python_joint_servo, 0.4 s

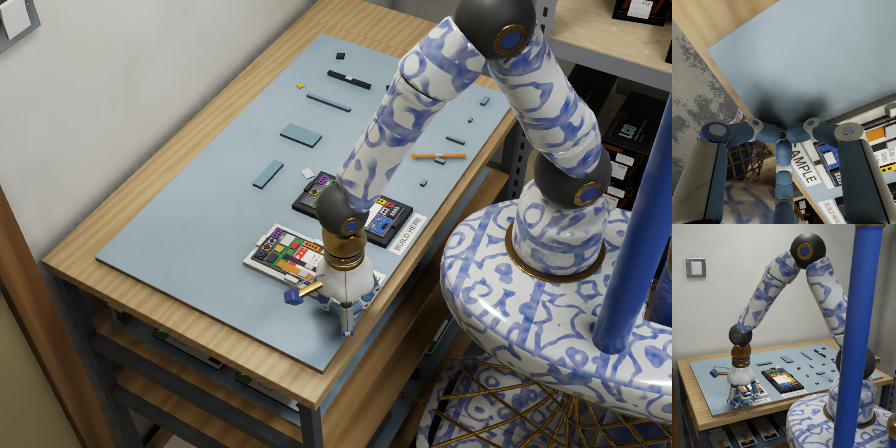R joints -40 22 1 127 -2 31 107, 330 233 15, 1 0 -100, 44 -90 1, 8, tips 0 -13 132, 10 6 132, -10 6 132. Torso joints 485. Base. Camera -15 966 1120, 29 -61 -74, -91 -40 -3
arm.servo_j([-0.703, 0.378, 0.018, 2.224, -0.029, 0.537, 1.863])
arm.gripper.move(0.008)
arm.move_thumb(0.000, -0.013, 0.132)
arm.move_index(0.010, 0.006, 0.132)
arm.move_middle(-0.010, 0.006, 0.132)
torso.move(0.485)
base.move(0.000, 0.000, 0.000)

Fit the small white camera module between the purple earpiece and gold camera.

arm.servo_j([-0.657, 0.316, 0.037, 2.218, -0.035, 0.604, 1.746])
arm.gripper.move(0.005)
arm.move_index(0.008, 0.005, 0.131)
arm.move_middle(-0.008, 0.005, 0.131)
